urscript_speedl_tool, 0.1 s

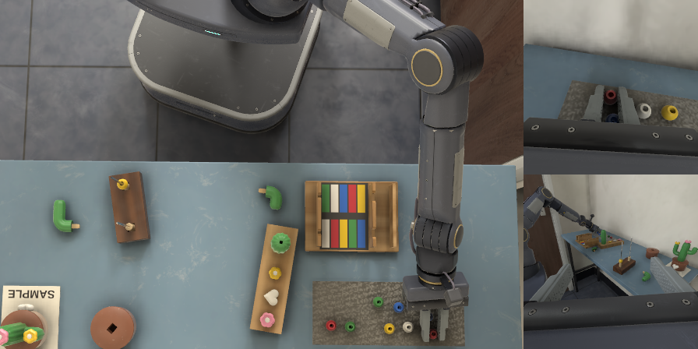R -517 1157 447, 76 11 -63, -63 -11 -77, 110. L 321 1416 -112, 7 56 -83, -100 0 -8, 19. Base. Camera 1434, 0 99 13, 100 0 0

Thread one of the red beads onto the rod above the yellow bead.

speedl(in_tool([0.000, 0.000, 0.000, 0.00, 0.00, 0.00]), a=5) # right
rq_move(0) # right
speedl(in_tool([0.067, 0.023, -0.059, -0.07, -0.01, 0.05]), a=5) # left
rq_move(218) # left
set_base([0.000, 0.000, 0.00])
